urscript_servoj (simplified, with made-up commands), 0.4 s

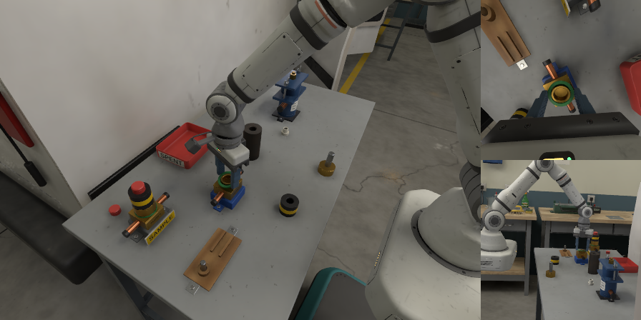R joints -16 34 106 -1 40 -58, 562 140 883, 0 -1 -100, 96 -27 0, 52. Torso joints 487. Base. Camera 272 515 1387, 41 -61 -68, -81 -58 3
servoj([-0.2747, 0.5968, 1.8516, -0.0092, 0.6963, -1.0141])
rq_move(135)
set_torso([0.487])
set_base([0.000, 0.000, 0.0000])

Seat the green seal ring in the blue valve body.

servoj([-0.2733, 0.6086, 1.8588, -0.0067, 0.6778, -1.0169])
rq_move(157)
set_base([0.000, 0.000, -0.0001])
